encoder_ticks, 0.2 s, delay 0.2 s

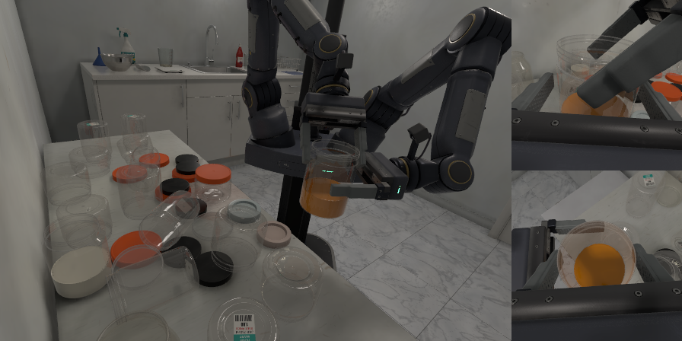R joints -39 30 -7 104 115 -29 70, 540 2 263, 67 12 -73, 18 -98 0, 90. L joints 0 48 -5 95 83 70 36, 539 0 231, 17 -98 -7, -98 -18 0, 110. Torso joints 488. Camera 1009 -85 449, -89 -10 -44, -16 98 9
1602,2386,1963,3233,3359,1722,2842,90,2049,2595,1993,3131,2997,2840,2458,110,488

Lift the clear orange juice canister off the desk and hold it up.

1601,2385,1964,3233,3359,1722,2842,81,2050,2595,1993,3131,2996,2841,2460,59,488
